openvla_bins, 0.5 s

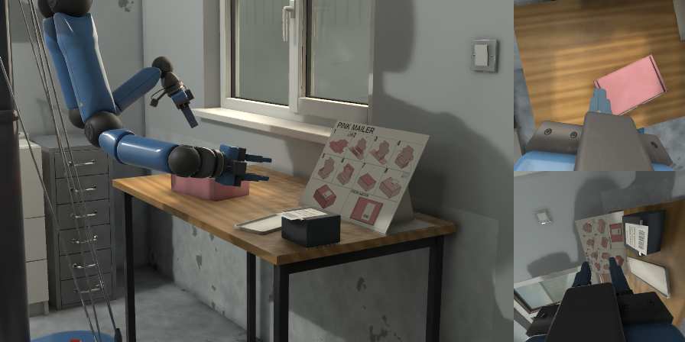R 17 -6 1913, 84 8 54, -15 98 10, 35. L -223 -167 2682, 46 86 23, 16 18 -97, 0. Base. Camera 1312, 0 -98 -18

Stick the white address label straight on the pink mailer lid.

128 162 134 128 128 128 96 128 162 134 128 128 128 0 128 128 128
